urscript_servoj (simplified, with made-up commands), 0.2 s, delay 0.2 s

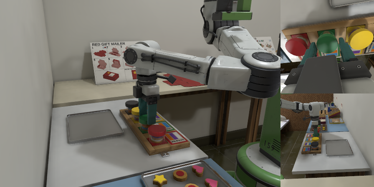R joints -81 74 91 124 -76 -98 -52, 647 108 66, 0 0 -100, 18 -98 0, 63. Torso joints 337. Base. Camera 811 800 372, -19 -94 -30, -98 20 -1
servoj([-1.4141, 1.2956, 1.5959, 2.1557, -1.3258, -1.7061, -0.9130])
rq_move(83)
set_torso([0.337])
set_base([0.000, 0.000, 0.0000])

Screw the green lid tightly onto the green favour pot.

servoj([-1.4139, 1.3044, 1.6030, 2.1510, -1.3325, -1.6934, -1.5781])
set_torso([0.338])
set_base([0.000, 0.000, 0.0001])
